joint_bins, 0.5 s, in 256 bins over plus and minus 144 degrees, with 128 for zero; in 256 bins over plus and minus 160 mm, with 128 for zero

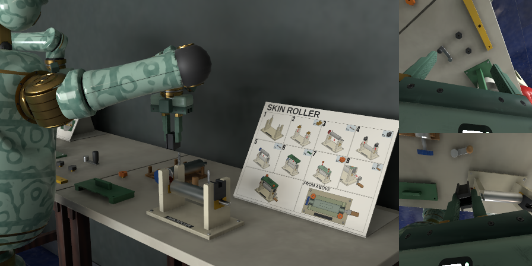R joints 121 48 -106 114 -110 102 12, 458 -213 193, 0 -1 -100, 34 -94 1, 23. L joints 140 66 -117 124 143 -108 134, 400 298 233, 0 -1 -100, -71 70 -1, 110. Torso joints 271. Base. Camera -495 -1299 547, 68 70 -23, 71 -70 -1

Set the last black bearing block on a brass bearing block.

130 138 128 136 126 131 140 0 128 128 128 128 128 128 128 255 128 128 128 128
